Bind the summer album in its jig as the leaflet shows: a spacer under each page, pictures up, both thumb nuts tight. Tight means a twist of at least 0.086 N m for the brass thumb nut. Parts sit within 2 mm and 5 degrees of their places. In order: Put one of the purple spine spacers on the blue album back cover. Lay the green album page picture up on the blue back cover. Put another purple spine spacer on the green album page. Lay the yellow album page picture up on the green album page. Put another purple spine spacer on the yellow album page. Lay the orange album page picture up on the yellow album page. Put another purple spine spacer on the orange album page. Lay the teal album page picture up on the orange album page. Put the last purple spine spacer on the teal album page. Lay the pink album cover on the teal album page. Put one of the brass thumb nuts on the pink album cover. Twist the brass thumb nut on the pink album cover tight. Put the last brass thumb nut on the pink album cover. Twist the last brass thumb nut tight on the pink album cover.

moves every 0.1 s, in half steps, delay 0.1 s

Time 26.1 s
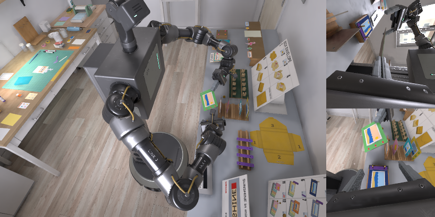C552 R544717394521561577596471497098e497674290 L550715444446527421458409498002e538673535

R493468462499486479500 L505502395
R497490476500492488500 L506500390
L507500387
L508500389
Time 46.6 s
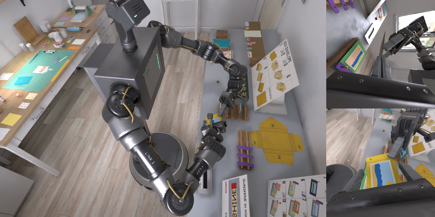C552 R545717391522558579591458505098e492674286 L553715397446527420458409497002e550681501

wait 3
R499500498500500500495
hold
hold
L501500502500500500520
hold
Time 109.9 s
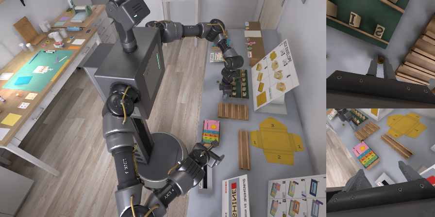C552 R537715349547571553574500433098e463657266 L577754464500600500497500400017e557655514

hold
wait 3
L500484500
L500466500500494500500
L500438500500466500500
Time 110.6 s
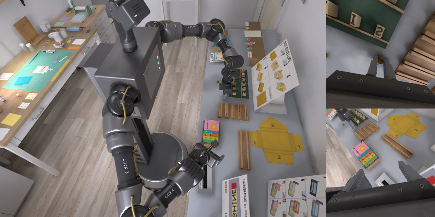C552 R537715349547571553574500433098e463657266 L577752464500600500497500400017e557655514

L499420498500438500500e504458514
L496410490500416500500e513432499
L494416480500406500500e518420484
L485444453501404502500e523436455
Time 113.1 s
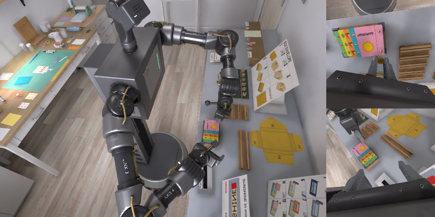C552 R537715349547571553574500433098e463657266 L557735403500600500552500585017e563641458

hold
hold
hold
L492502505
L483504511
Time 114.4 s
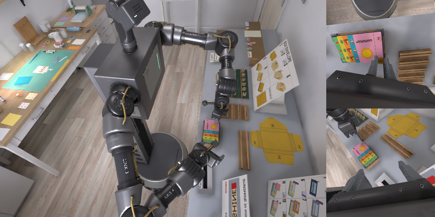C552 R537715349547571553574500433098e463657266 L553738405499600500551500586017e563644460

L500508500
L500506500
L500504500
L501502502500508500500
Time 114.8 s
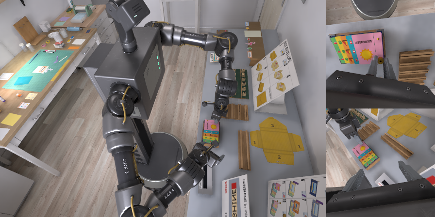C552 R537715349547571553574500433098e463657266 L553739405499600500551500586017e563645460

L500500500500546500500
L500500500500588500500e501474490
L500500500500610500500
L500500500500616500500
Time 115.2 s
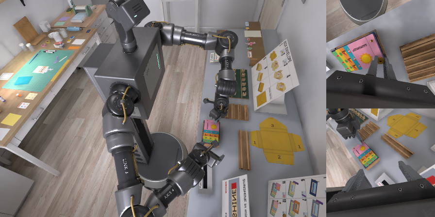C552 R537715349547571553574500433098e463657266 L553739405499600500581501559017e563643459

L500500500499616498500
L500500500499618498500e498470482
L500500500500618500500
L500500500500616500500
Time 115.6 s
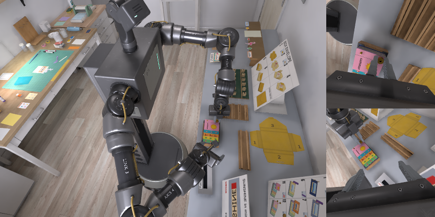C552 R537715349547571553574500433098e463657266 L553739406500600500598500482017e563638456

L500500500500616500500e496470482
L500500500500614500500
L500502500500616500500
L500500500500616500500
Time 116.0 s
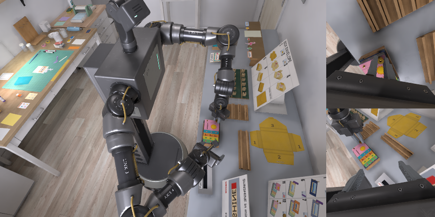C552 R537715349547571553574500433098e463657266 L553739405499600500555500416017e562632453

L498500501499616498500e495486489
L498502501499616498500e501502502
L500502500500616500500
L500502500500616500500e500504500
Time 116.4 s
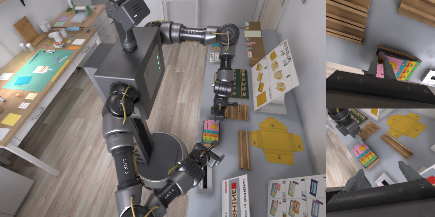C552 R537715348547571553574500433098e463657266 L553739405500600500476500403017e561629451

L501502502500616500500e501500502
L501502502500616500500e503500505
L501502502500616500500e499500498
L501502502500616500500e503504505
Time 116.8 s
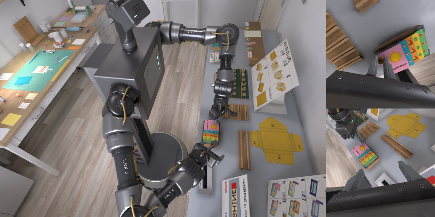C552 R537715348547571553574500433098e463657266 L553739405500600500413500451017e561629451

L501502502500614500500
L501502502500616500500e501504502
L501502502500618500500e501502502
L501502502500616500500e503504505
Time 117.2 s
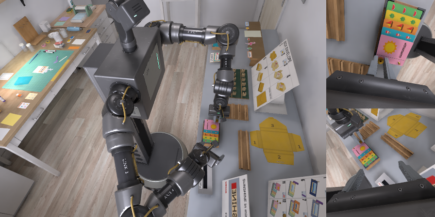C552 R537715349547571553574500433098e463657266 L553739405500600500404500529017e561628450

L501502502500616500500e498502497
L501502502500616500500e499502498
L503502501500616500500
L502502499500612500514
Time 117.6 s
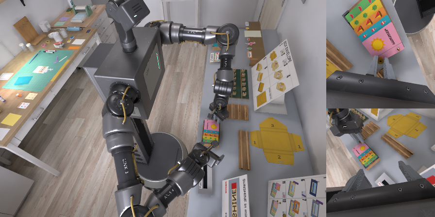C552 R537715349547571553574500433098e463657266 L553739406500600500455500589017e561629451

L502502499500580500508
L500502500500540500500
L501500502500514500500
L500498500
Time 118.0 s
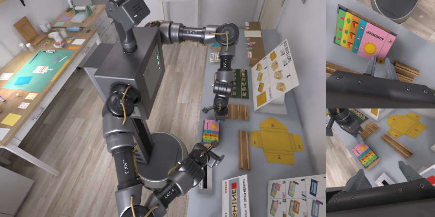C552 R537715348547571553574500433098e463657266 L553740405500600500501500600025e560626448

hold
hold
hold
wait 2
L500500500499454498500
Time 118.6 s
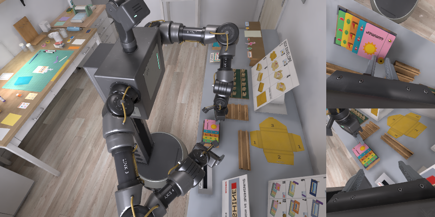C552 R537715349547571553574500433098e463657266 L553740405499600500502500600025e560626448

L500500500499408498500
L499500503500384500500
L501500502500384500500
L501500502500384500500
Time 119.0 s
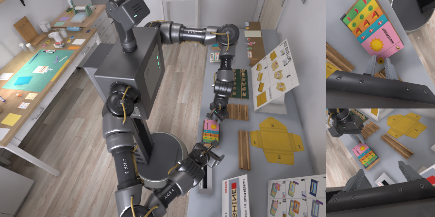C552 R537715349547571553574500433098e463657266 L553740405500600500445500583025e561629451

L500500500500382500500
L500500500500382500500
L500500500500384500500
L500500500500384500500
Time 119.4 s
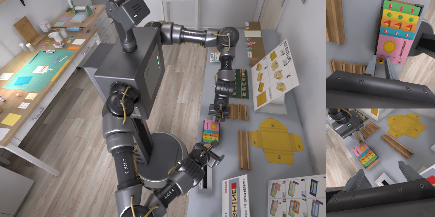C552 R537715349547571553574500433098e463657266 L553740405500600500401500516025e562636455

L500500500500384500500
L498500501500384500500
L498500501500384500500e500524512
L500500500499384498500
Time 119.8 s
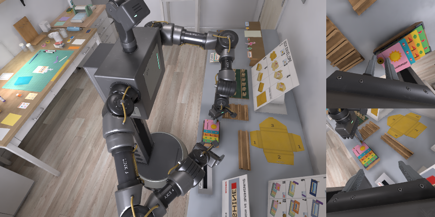C552 R537715349547571553574500433098e463657266 L553739406500600500421500439025e563642458

L500500500499384498500e500516507
L500500500500384500500e499506498
L500500500500382500500e499504498
L500500500500382500500e500496496
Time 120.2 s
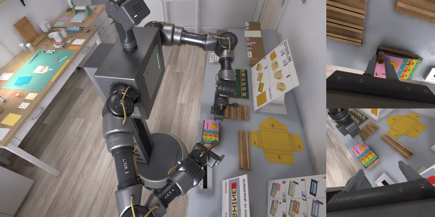C552 R537715349547571553574500433098e463657266 L554739405500600500490500401025e563645460

L498500501500382500500
L500500500498384501500e501496502
L500500500498382501500e500500500
L501500502500384500500e500500500
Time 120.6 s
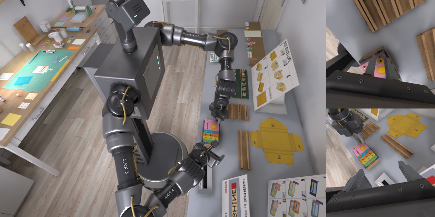C552 R537715349547571553574500433098e463657266 L554740406500600500567500425025e563645460

L498500501500384500500e500500500
L500500500500384500500e500500500
L500498500500384500500e500494496
L500500500498384501500
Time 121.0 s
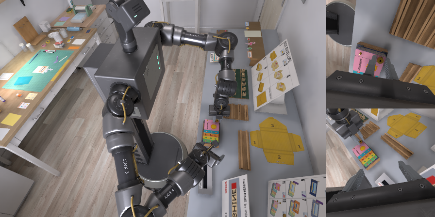C552 R537715349547571553574500433098e463657266 L554740405501600500600499497025e563645460

L500500500498382501500e501494502
L498502501498382501500
L500498500500392500486e499506498
L500500500500434500500
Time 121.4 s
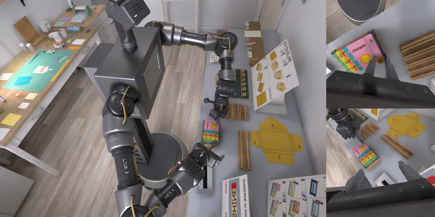C552 R537715349547571553574500433098e463657266 L553740405500600500571500571025e563645460

L503500501500488500500
L500500500500548500500
L498500501500590500500
L498500501500610500500e502472492
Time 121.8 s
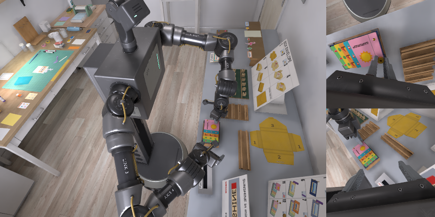C552 R537715349547571553574500433098e463657266 L554740405500600500572500569017e563646460

L500500500502614499493
L500500500502616499500
L501500502502616499500
L501500502500614500500e499472487
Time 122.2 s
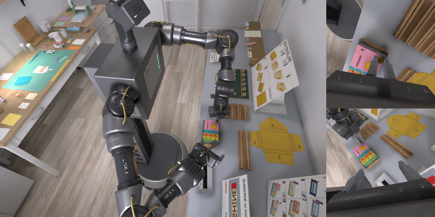C552 R537715349547571553574500433098e463657266 L553740405500600500600500496017e563641458

L501500502500616500500
L501500502502616499500
L501500502501616497500e494468480
L503500501502614499500
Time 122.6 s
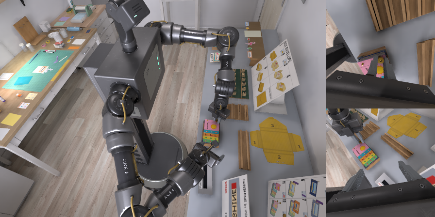C552 R537715349547571553574500433098e463657266 L553740405500600500566500425017e562635455

L503500501500616500500e497480488
L503500501500616500500e500492496
L502500499499616498500e500500500
L502500499499616498500
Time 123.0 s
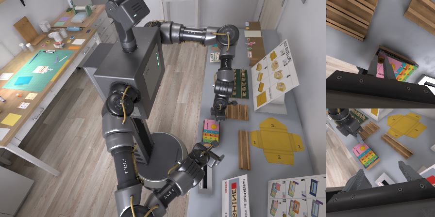C552 R537715349547571553574500433098e463657266 L553740406499600500491500400017e562631452

L502500499499614498500e501502502
L502500499500614500500
L502502499500616500500e501506502
L502502499500614500500e502500499
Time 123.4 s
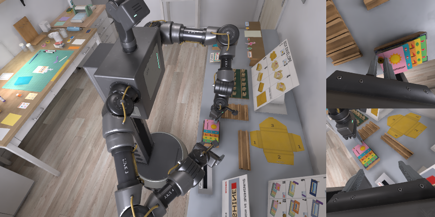C552 R537715349547571553574500433098e463657266 L553740406500600500422500437017e562631452

L502502499499616498500e502506503
L502500499499616498500e500498500
L502500499500616500500e501504502
L501502497500616500500e502502499
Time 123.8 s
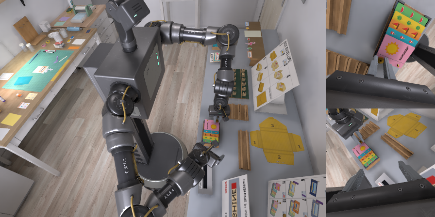C552 R537715349547571553574500433098e463657266 L553740406500600500401500514017e562631452

L501502497500614500500e500506500
L499502498500616500500e501500497
L500502500500616500500e501504502
L500502500500616500500
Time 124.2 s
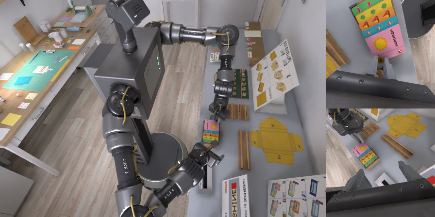C552 R537715349547571553574500433098e463657266 L554740405500600500441500581017e562631452

L500502500500608500515
L500502500500576500508
L500502500500540500500
hold
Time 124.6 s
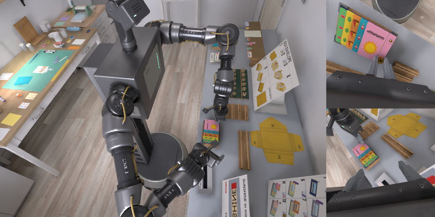C552 R537715349547571553574500433098e463657266 L553740405500600500501500600023e561628450

hold
hold
L498498501
hold
hold
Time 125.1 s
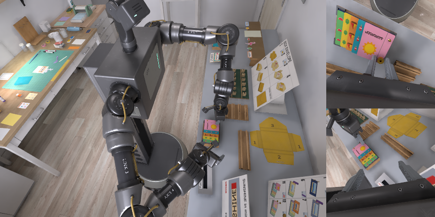C552 R537715349547571553574500433098e463657266 L553740405500600500504500600025e561628450

hold
L501500502500456500500
L500500500500410500500
L500500500500384500500
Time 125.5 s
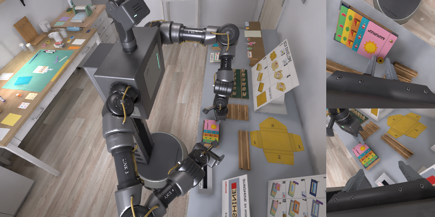C552 R537715348547571553574500433098e463657266 L554740405500600500485500599025e561629451

L500500500500380500500
L500500500500380500500
L500500500500380500500
L500500500500382500500
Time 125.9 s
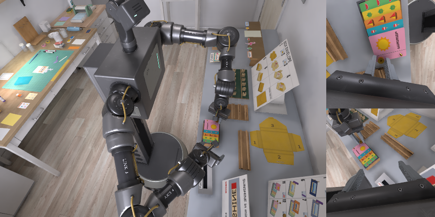C552 R537715349547571553574500433098e463657266 L553740405500600500416500555025e562635455

L500498500500384500500
L500500500500384500500
L500500500499382498500
L500500500499380498500e500522507
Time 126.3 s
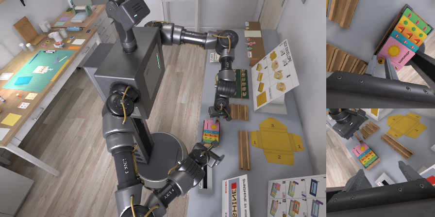C552 R537715349547571553574500433098e463657266 L554740405500600500403500476025e563641458

L500500500500382500500
L500500500500384500500e499508498
L500500500500384500500e499506503
L498498501500382500500e500498500
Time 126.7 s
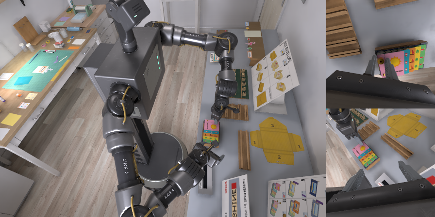C552 R537715349547571553574500433098e463657266 L554740405500600500452500413025e563645459

L498500501500382500500e500498500
L500500500500382500500e500500500
L500500500500384500500e500500500
L500500500500382500500e500500500
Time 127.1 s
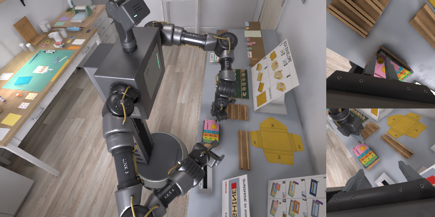C552 R537715349547571553574500433098e463657266 L554740405500600500531500405025e563645459

L500500500500382500500e500496496
L500500500500382500500
L500498500500382500500e501494502
L498500501500382500500
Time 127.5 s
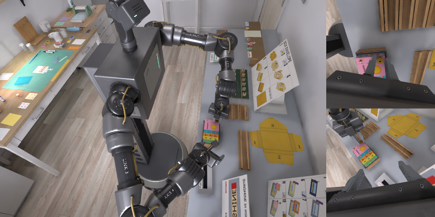C552 R537715349547571553574500433098e463657266 L554740405500600500591500459025e563646459

L500500500499380498500e501492497
L498502501500382500500e500498500
L500498500500384500500
L500500500498382501500e500504504
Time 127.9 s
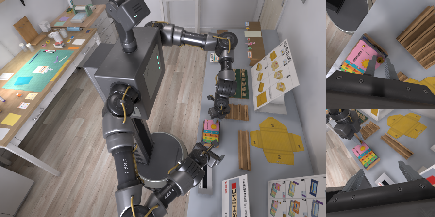C552 R537715349547571553574500433098e463657266 L554740405500600500592500539025e563645459

L500500500500390500486
L501500502500434500500
L498500501500488500500
L501498502500548500500e502480496
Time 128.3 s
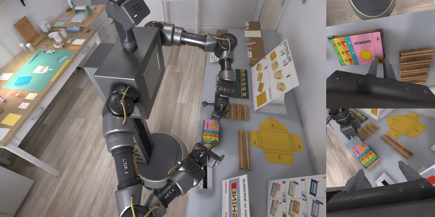C552 R537715349547571553574500433098e463657266 L554740405500600500554500584016e562647460

L500500500500590500500
L500500500500612500494
L500500500500616500500
L500500500500616500500e500468488
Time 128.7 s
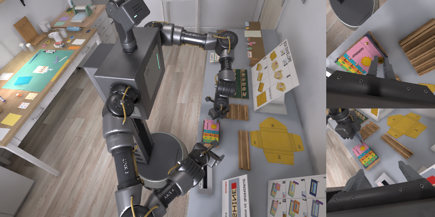C552 R537715349547571553574500433098e463657266 L553740405500600500593500538016e563643458

L500500500500616500500
L503500501500616500500
L503500501502616499500
L503500501501614497500e494466480
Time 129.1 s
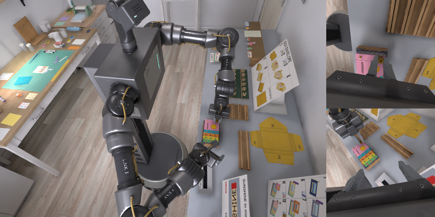C552 R537715349547571553574500433098e463657266 L553740405499600500591501459016e563637456

L503500501499614498500
L503500501500614500500
L503500501499616498500e499488494
L503500501499616498500
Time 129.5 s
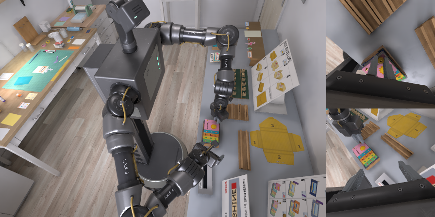C552 R537715349547571553574500433098e463657266 L553740405499600500534500406016e562632453

L502500499499614498500
L502500499501614497500e497494492
L503500498501616497500
L503500498500616500500e501502502
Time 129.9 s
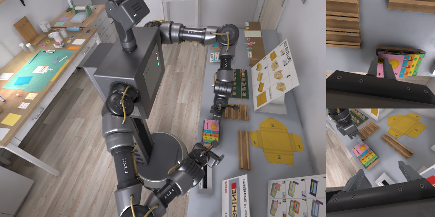C552 R537715349547571553574500433098e463657266 L553740406500600500455500411016e561629451

L503500498500616500500
R500500500 L502500499499616498500e501500502
L502500499499616498500e499498498
L502500499502614499500e501508502
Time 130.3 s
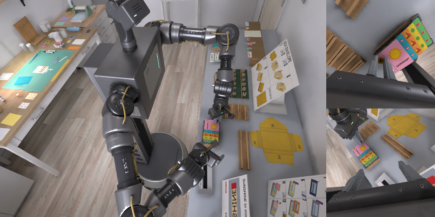C552 R537715349547571553574500433098e463657266 L553740406500600500404500471016e561629451

L502500499502614499500
L502500499500614500500e501502502
L502500499500614500500e503504505
L502500499500616500500
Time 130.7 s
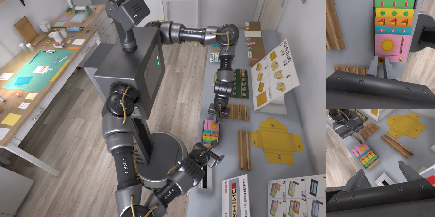C552 R537715349547571553574500433098e463657266 L553740405500600500413500549016e561629450

L502500499500616500500e495488489
L500500500500614500500
L500500500502610499515
L500500500502578499509
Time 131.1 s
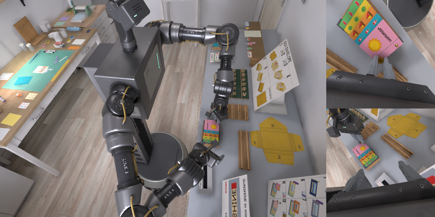C552 R537715349547571553574500433098e463657266 L554740405500600500475500597016e561627450

L500500500500540500500
hold
hold
hold
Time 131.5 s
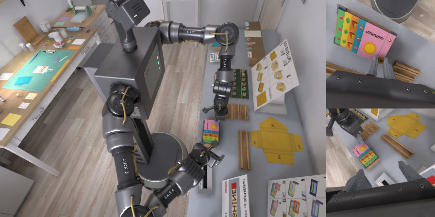C552 R537715349547571553574500433098e463657266 L554740405500600500501500600016e560625447

L500500500500500500500
hold
hold
hold
L500500500500454500500
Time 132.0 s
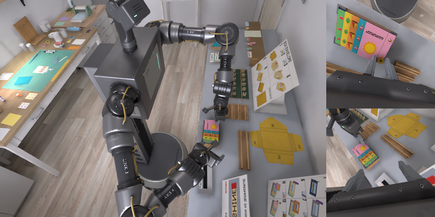C552 R537715349547571553574500433098e463657266 L554740405500600500501500600025e560625447

L500500500500410500500
L501500502500384500500
L499500503500384500500
L499500503500384500500
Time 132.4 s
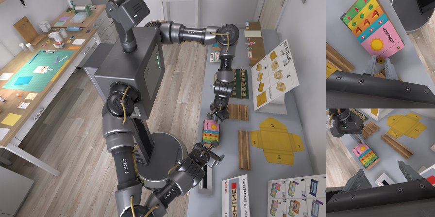C552 R537715349547571553574500433098e463657266 L554740405500600500444500583025e561629450

L498500501500384500500e506524513
L500500500500384500500
L500500500499382498500
L500500500499384498500
